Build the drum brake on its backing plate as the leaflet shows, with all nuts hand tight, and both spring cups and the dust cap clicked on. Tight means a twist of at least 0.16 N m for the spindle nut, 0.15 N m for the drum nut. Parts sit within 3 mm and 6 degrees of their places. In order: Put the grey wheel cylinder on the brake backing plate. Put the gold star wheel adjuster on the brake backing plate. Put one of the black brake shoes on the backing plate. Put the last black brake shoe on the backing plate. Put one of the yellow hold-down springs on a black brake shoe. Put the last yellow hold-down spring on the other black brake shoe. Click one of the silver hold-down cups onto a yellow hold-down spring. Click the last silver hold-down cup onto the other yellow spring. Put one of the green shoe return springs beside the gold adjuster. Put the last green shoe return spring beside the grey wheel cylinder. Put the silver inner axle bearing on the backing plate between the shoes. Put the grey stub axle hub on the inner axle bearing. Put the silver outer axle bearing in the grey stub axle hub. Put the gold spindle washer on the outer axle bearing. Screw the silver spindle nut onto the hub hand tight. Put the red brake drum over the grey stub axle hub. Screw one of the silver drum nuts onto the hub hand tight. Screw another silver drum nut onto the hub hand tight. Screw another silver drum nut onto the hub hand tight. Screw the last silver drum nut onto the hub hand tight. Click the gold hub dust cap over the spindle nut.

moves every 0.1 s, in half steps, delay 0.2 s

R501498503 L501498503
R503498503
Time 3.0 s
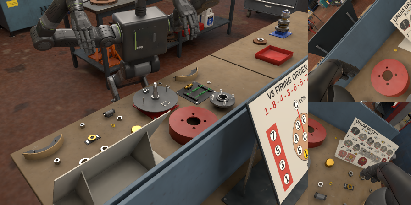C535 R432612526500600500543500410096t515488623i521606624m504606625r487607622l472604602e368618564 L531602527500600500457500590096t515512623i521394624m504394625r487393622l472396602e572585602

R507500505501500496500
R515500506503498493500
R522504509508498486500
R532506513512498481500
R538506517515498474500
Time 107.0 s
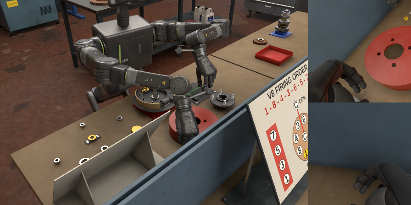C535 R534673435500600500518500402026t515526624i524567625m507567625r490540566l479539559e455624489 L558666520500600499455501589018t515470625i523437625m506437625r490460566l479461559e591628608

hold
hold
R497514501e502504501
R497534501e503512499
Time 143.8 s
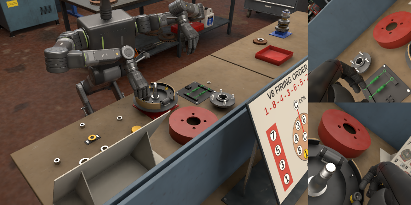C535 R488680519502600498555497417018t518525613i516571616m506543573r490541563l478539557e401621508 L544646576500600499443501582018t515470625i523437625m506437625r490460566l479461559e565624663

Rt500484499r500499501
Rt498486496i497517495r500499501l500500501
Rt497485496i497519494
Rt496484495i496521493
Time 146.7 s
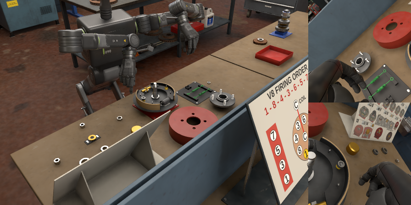C535 R474674535499600500491499400038t515509625i515582626m506543574r490540566l479539559e416604516 L544646576500600499443501582018t515470625i523437625m506437625r490460566l479461559e565624663

R496502500t500503500i500495500
R496512500501500498500t500504500i500495500e501496503
R497520501t500504500i500495500e505494504
R497522503t500504500i500494500e507492505
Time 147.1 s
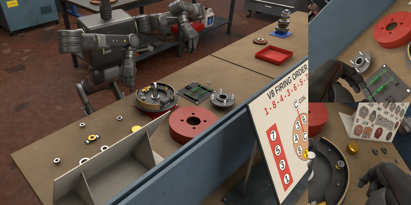C535 R474674535499600499491499400032t515513625i515576626m506543574r490540566l479539559e416604516 L544646576500600499443501582018t515470625i523437625m506437625r490460566l479461559e565624663

R497522503t500504500i500494500e509498504
R495524502501502498500t500505500i500494500e508504501
R500520500t500505500i500494500
R512510498t500505500i500494500
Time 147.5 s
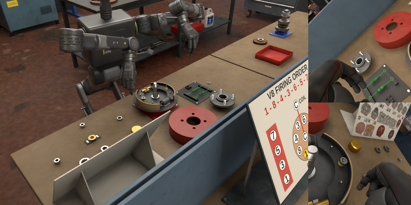C535 R474678536500600500491500400024t515518625i515569626m506543574r490540566l479539559e417603517 L544646576500600499443501582018t515470625i523437625m506437625r490460566l479461559e565624663

R514502497t499505500i500494500
R509498499t499505500i500494500
Rt500506500i501494500
Rt500506500i501494500
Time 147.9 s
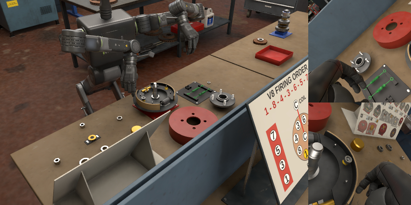C535 R475681535501600500490500401014t515524625i515562626m506543574r490540566l479539559e419605517 L544646576500600499443501582018t515470625i523437625m506437625r490460566l479461559e565624663

Rt500506500i501494500
Rt500506500i501494500
Rt500506500
R496492500t500506500i500497499
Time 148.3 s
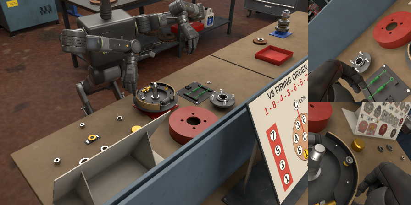C535 R476681535501600500490500401004t515531625i516555626m506543574r490540566l479539559e419605517 L544646576500600499443501582018t515470625i523437625m506437625r490460566l479461559e565624663

R488480502t500506500
R486468503t500506499
R487460501t500503499i500501500
R491466501t500503499i500499500
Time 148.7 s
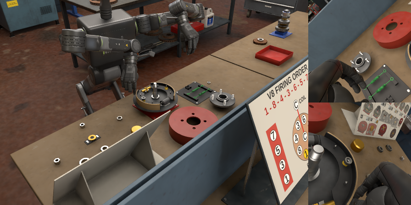C535 R475680535501600500490500401000t515537625i517549625m506543574r490540566l479539559e419604517 L544646576500600499443501582018t515470625i523437625m506437625r490460566l479461559e565624663

R496480500t500503499
Rt500505499i500498500m500500499l500501499
Rt501506498i501496498m500500497r500500498l500501498
Rr500500497l501500498
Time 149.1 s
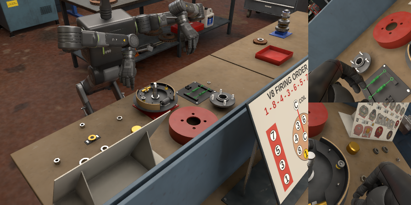C535 R474674536501600500490500401000t515538625i517550625m506543574r490540566l479539559e416601517 L544646576500600499443501582018t515470625i523437625m506437625r490460566l479461559e565624663

R497498501t501503499i500499500m500500497l500500498
Rm500500499r500500499l500500499 Lt500501500i500498501
Rm500500501r500500501l500500501 Lt500510502i500488503m499507494
Rt501505498i501498499m500500501r500500501l501500501 Lt500525502i498473502m499519476
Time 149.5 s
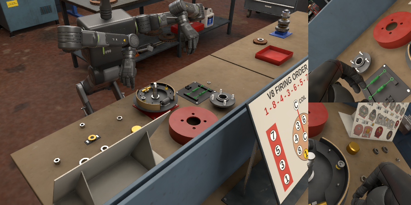C535 R474674535501600500490500401000t515537625i517548625m506543571r490540563l479539557e416601517 L544646576500600499443501582018t515470625i523437625m506437625r490460566l479461559e565624663

Rt501505498i501497499m500500499r500500499l501500500 Lt500534500i496466499m499519460
Rt500504499i500498500r500501498l500501499 Lt500532496i493472495m501510460
Rm500500499 Li494484496m501501478
Rt500506498i500498499l500500499 Lm501500492
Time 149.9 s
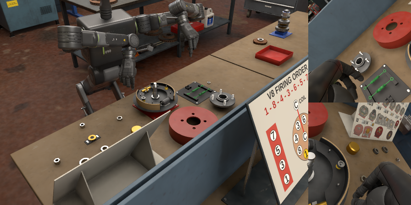C535 R474674536501600500490500401000t515538624i518549625m506543571r490540564l479539558e416601517 L544646576500600499443501582045t515493627i522410628m505456600r490460566l479461559e565624663

Rm500500499 Lm500499496
Rt501504499r500500499l500500499 Li499500500
R494496498500498500500m500500499 L499500502t500492502i499503501
R481486488500492500500m500500499 L509514504t500486502i499508502
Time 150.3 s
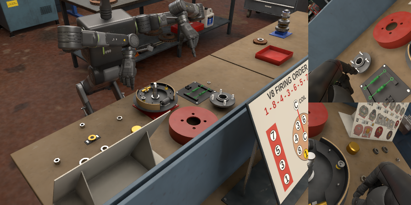C535 R474674536501600500490500401000t514539624i517551625m506544570r490541562l479540556e416601517 L544646576500600499443501582071t515512623i516394624m506457576r490460566l479461559e565624663

R463474474500484500500 L523534507500498500500t501485500i500511502
R442458457500474500500l501500499 L539556511498496499500t500488495i500512501
R429448446500466500500e360490489 L551570514498494499500t500490489i500511495
R420444440500462500500e337498497 L559580515499494497500t501489484i500510490
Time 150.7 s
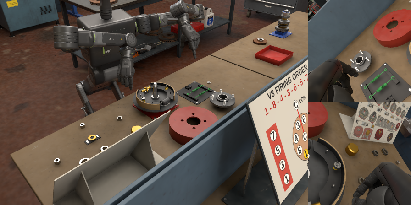C535 R471672533501600500495500400000t515539624i517551625m506544569r490541561l478540556e410600516 L547650577500600500443500582055t515499625i515402626m506456574r490460566l479461559e565626665

R419444440500462500500 L561580514499494497500t501490487i501510484
R419442440500462500500i501497499 L563584514498494499500t501489493i501510487
R419442440500460500500 L562584516498494499500t501490497i501510492
R420444440500462500500 L562582516498494499500t500495499i501510497
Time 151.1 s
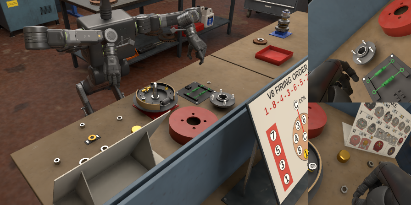C535 R456661522501600501519500402000t515539624i517551625m506544568r490541561l479540555e379600515 L558665579501600499440502580032t516485609i515418615m506456574r490460566l479461559e563632675

R424446442498464499500 L562584516499494497500i501506500
R439456454498470499500 L559582515499494497500t500501500
R457468468499478502500 L551578512i500501500
R477482482499488502500 L538566509498496499500t501498500
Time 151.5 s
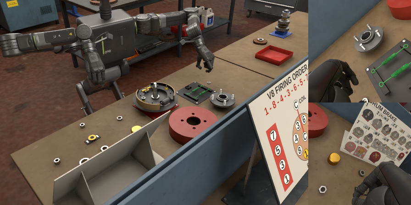C535 R441650510501600501544500410000t515539624i517551625m506544568r490541561l479540555e351610522 L571682583501600498437502578018t516477606i517430608m506456574r490460566l479461559e561635682

L522550504t500499500i500503499m500500499
L510526502t500499500i500501500m501500500
L502508501t500499500i500502500
Rt500503499 Li500499500m500500501
